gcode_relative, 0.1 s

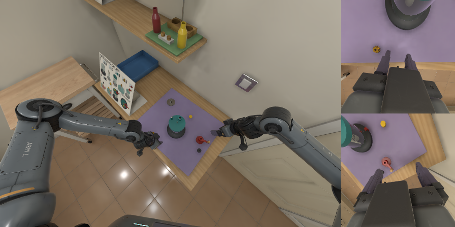R 455 -246 1065, 26 17 -95, 56 -83 0, 94. L 372 110 941, 25 -23 -94, -68 -73 0, 42. Base. Camera 221 8 1683, 43 6 -90, 13 -99 0

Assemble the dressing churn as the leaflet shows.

T2 G91 G1 X4.3 Y5.5 Z1.0 A0.0 B0.0 C1.0 S42.3
